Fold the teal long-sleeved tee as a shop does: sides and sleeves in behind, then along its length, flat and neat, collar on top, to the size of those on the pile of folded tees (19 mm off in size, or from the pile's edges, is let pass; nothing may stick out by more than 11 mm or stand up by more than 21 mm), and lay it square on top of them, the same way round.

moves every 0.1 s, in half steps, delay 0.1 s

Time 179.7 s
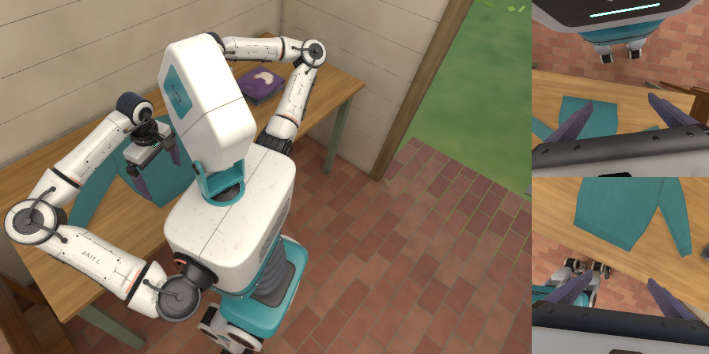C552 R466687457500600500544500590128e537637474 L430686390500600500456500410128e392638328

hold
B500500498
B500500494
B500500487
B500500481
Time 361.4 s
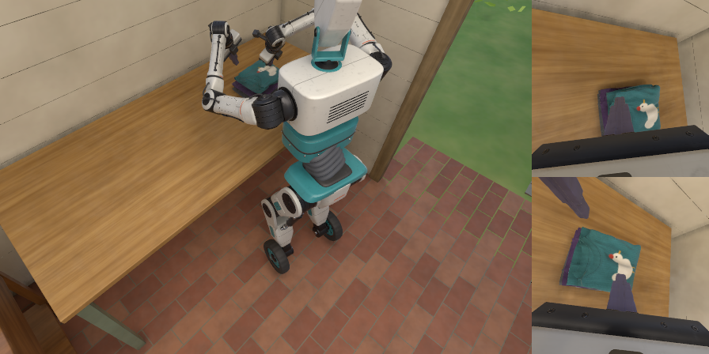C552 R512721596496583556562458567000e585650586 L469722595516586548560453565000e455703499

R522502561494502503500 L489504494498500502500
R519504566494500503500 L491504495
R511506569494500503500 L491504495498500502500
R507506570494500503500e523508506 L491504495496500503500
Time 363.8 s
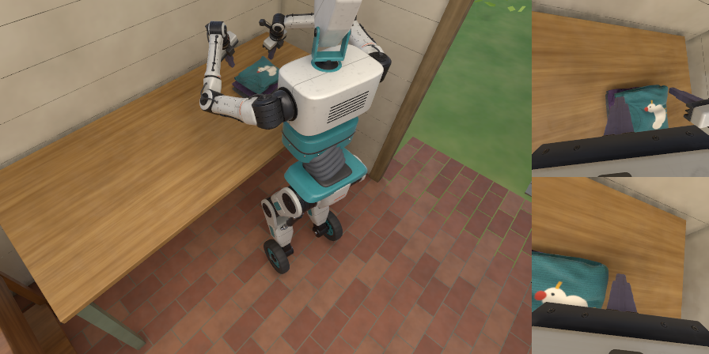C552 R513742639489591539567478571000e591668590 L465723592513589544562458566000e454702498

R500520488e500500500
R496514488e496496499
R494506489e496502501
R492502491 Le504498499
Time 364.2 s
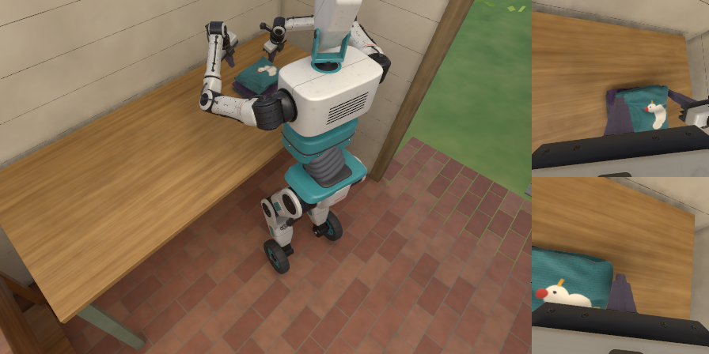C552 R513746637488592538566479572000e591668590 L465723592513589544562458566000e454703498

R493502493
R492502491
R491496491
R492500491
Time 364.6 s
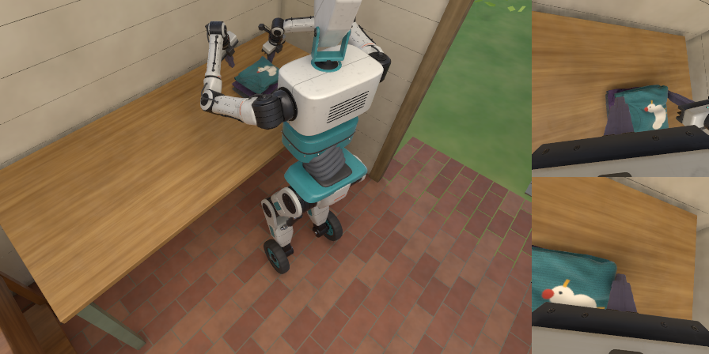C552 R511746635488592538566479572000e590669590 L465723592513589544562458566000e454703498

R493502493
R492502491
R492500491
R493500493e493490497
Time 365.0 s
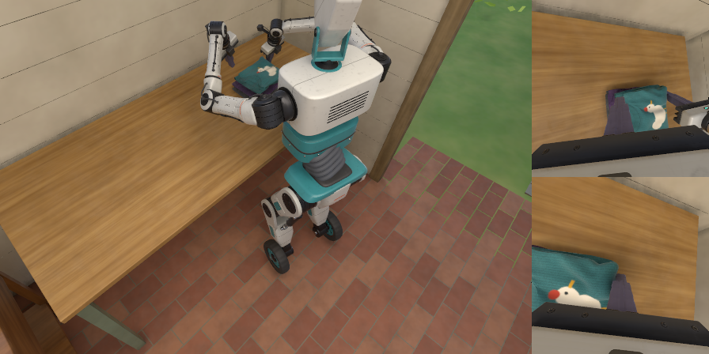C552 R509746633488592538567479572000e589670590 L465723592513589544562458566000e454703498

Re496494499
hold
hold
hold
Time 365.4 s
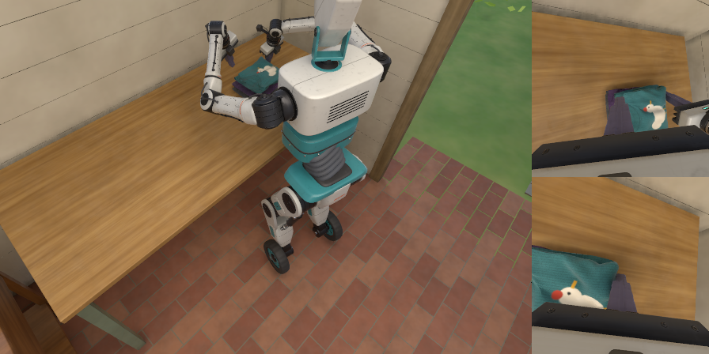C552 R509746633488592538567479572000e588669590 L465723592513589544562458566000e454702498

R500500500 L505512507496500503500
L512524514494500503500
L515534518492500503500
L515540518491500506500
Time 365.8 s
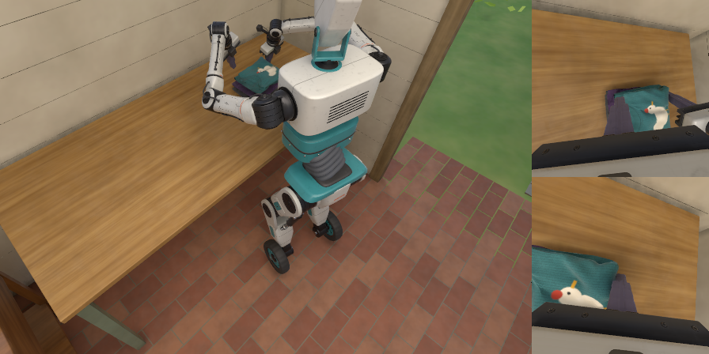C552 R509746633488592538567479572000e588669590 L467728595512591541563461568000e457702501

L515544516491502506500
L512544514491502506500
L510546511493500505500
L507546507
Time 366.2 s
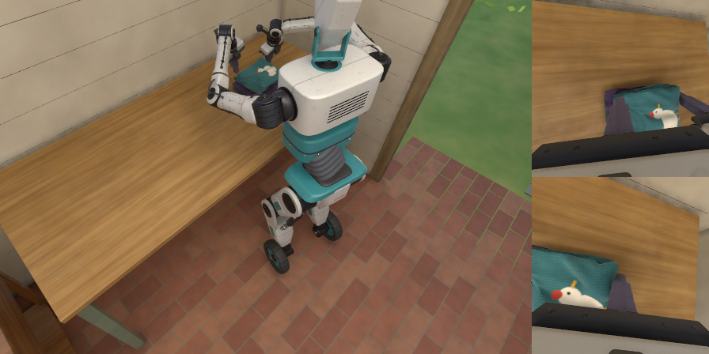C552 R509746633488592538567479572000e588669590 L470738598508594534565469570000e461702505

L505542505
L500534502
L500524502
L500516500
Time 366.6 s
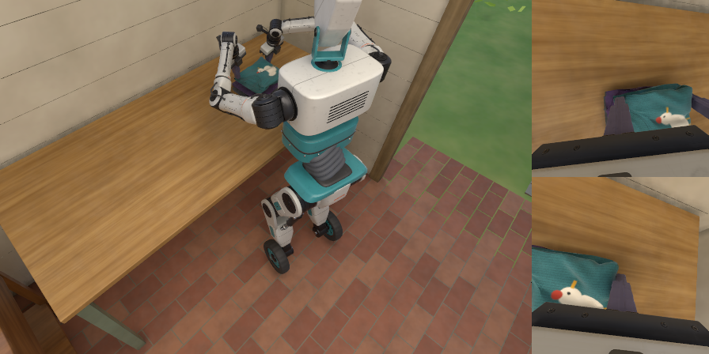C552 R509746633488592538566479572000e588669590 L470745599508594534565469570000e462705504

L500508500
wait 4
L500502498
R498500498 L497502494
L493504495
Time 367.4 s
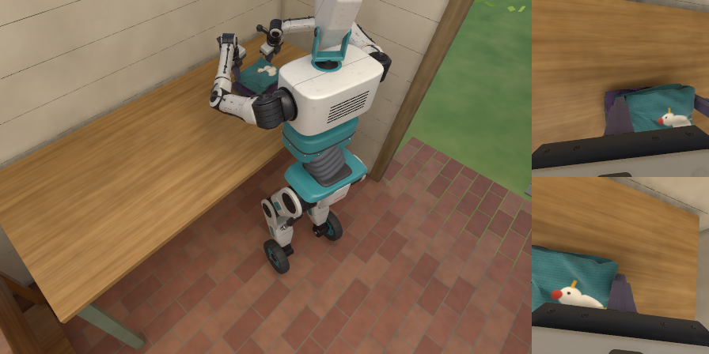C552 R509746633488592538567479572000e588669590 L470746599508594534565469570000e462705504

L491504493
R498500498 L491504491
L493502493
L493502495
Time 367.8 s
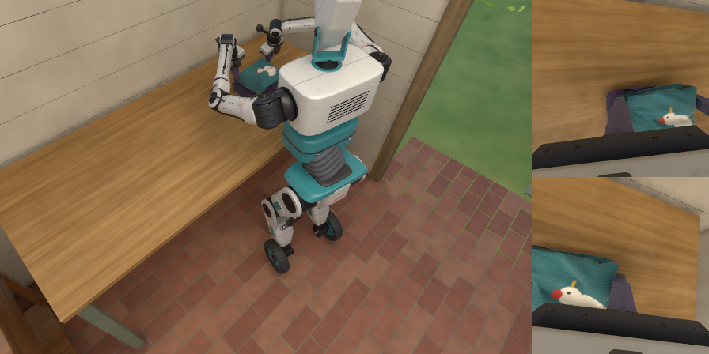C552 R508746632488592538567479572000e588669590 L469746597508594535565469570000e461706503

R500500498 L493502495
hold
hold
hold
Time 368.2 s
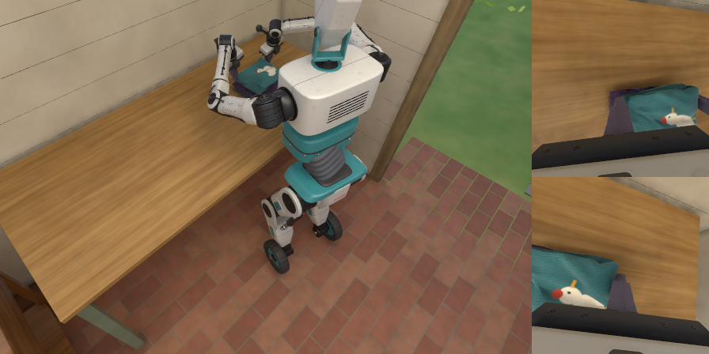C552 R508746632488592538567479572000e588669590 L468746597508594534565469570000e460706502

R510496511 L500496500
R517488518 L500492500
R516470514 L500488500
R515454506 L502488502
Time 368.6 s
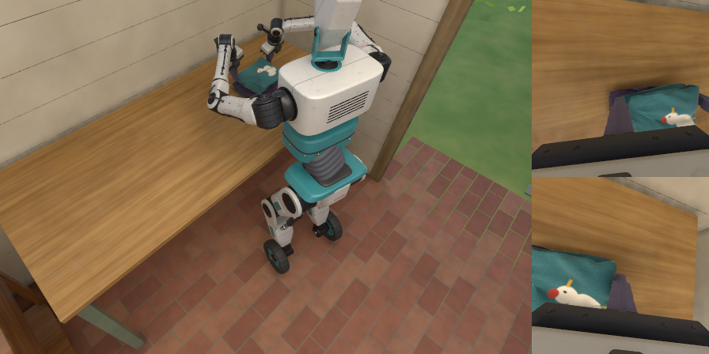C552 R511744634488592538566479572000e591667590 L468745597508594534565469570000e460706502

R514440496 L504490501
R512434488e516460499 L505494503
R514446484 L505496503
R513464478502500500500 L503498504
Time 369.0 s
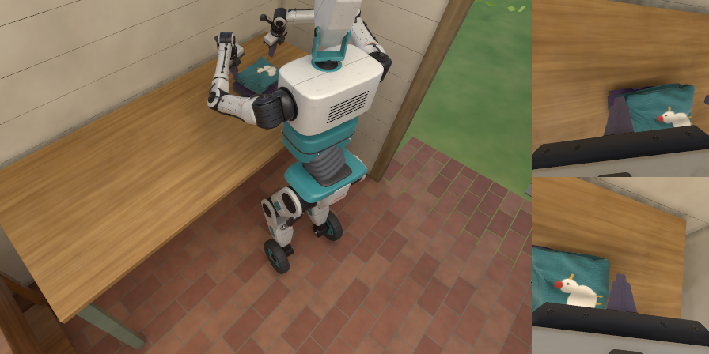C552 R513732633488592538566479572000e594662590 L468743597508594534565469570000e460705503

R509478468504500499500 L503500504
R504486459
R498490448504500497500 L502500502
R494490438
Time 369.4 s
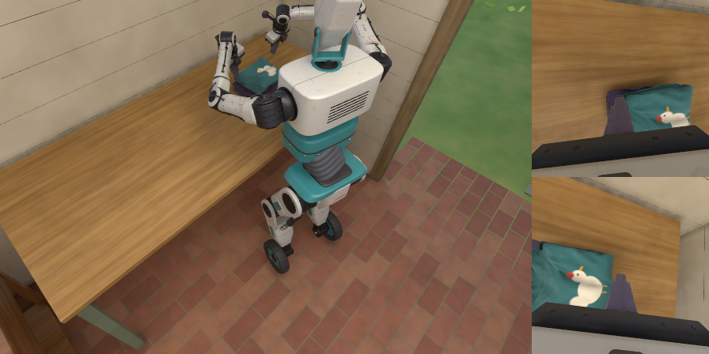C552 R515726625488591540566477571000e597657590 L469743598508594534565469570000e461705504

R491494429504500499500 L502500502
R488496425504500499500
R488498437e479486493
R493500457
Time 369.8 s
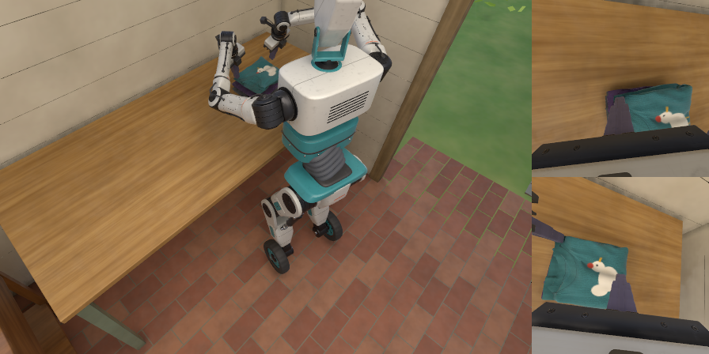C552 R513724609489590543566475571000e594655589 L469743598508594534565469570000e461704504

R497500478500500500500 L500500502
hold
hold
R502502500
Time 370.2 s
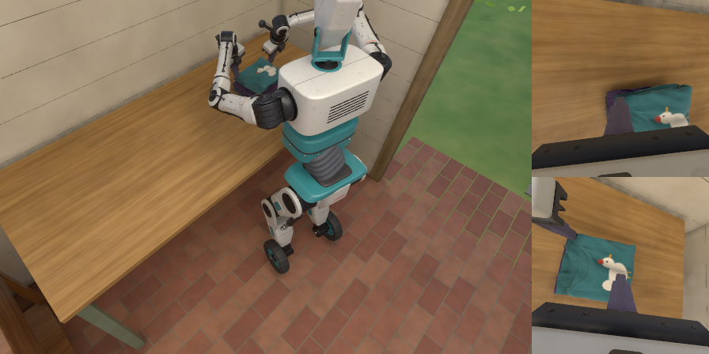C552 R512724605489589543566474570000e593654589 L469743598508594534565469570000e461704504

hold
R500500498
R496500486
R489502471502500500500
